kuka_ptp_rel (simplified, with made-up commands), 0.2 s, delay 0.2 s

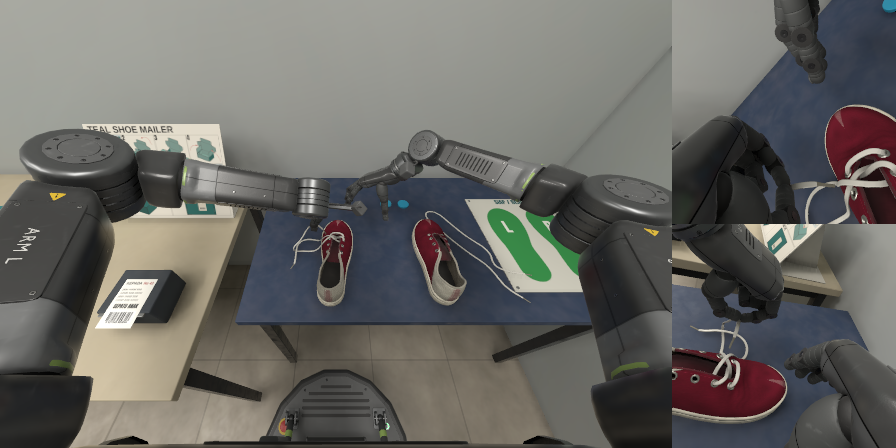R joints 89 33 -94 71 120 -56 -29, 550 -86 147, -24 13 -96, 47 88 0, 96, tips 15 -12 123, 21 106 124, 4 106 125, -13 107 122, -28 105 102. L joints 99 20 -113 100 52 -73 88, 521 61 115, 0 16 -99, -100 2 0, 0, tips 18 -39 107, 19 -51 108, 7 -43 68, -10 -41 60, -22 -40 54. Torso joints 275. Base. Head 0 46. Camera 101 -1 602, 65 0 -76, 0 -100 0

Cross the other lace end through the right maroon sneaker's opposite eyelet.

L: PTP_REL {A1 -1.13, A2 3.57, A3 0.82, A4 1.94, A5 -1.98, A6 5.03, A7 -0.56}
